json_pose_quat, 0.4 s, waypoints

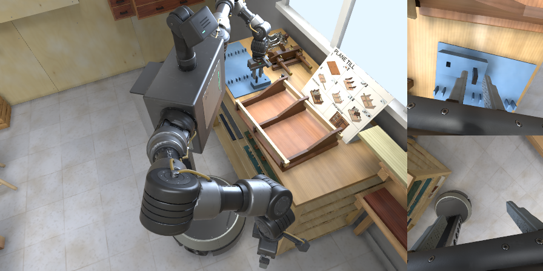R 419 -437 341, 0 0 -100, 0 -100 0, 110. L 208 578 92, 0 0 -100, -80 -61 0, 28. Base. Camera 393 -713 1216, -25 56 -79, 95 30 -9
{"right": {"position": [0.419, -0.437, 0.341], "rotation": [0.000, 1.000, 0.000, 0.000], "gripper": 0.110}, "left": {"position": [0.208, 0.578, 0.092], "rotation": [0.001, 0.896, -0.444, 0.003], "gripper": 0.028}, "base": [0.000, 0.000, 0.000]}

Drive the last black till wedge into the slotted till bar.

{"right": {"position": [0.419, -0.438, 0.341]}, "left": {"position": [0.207, 0.578, 0.078], "rotation": [0.000, 0.896, -0.444, 0.003]}, "base": [0.000, 0.000, 0.001]}
